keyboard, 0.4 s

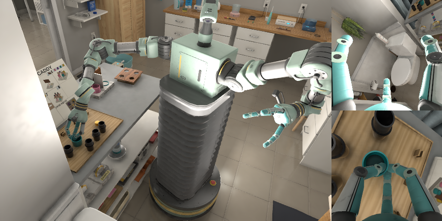R -427 854 818, -26 83 -50, -89 0 46, 0, tips 0 -10 146, 5 4 145, -4 4 145. L 383 577 651, -93 21 -31, -25 29 93, 142, tips 0 82 147, 71 -41 147, -71 -41 147. Base. Camera 897, 3 63 78, 100 -5 0

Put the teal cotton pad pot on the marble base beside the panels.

R> d6 r43 w59 e5 middle -1 -1 0
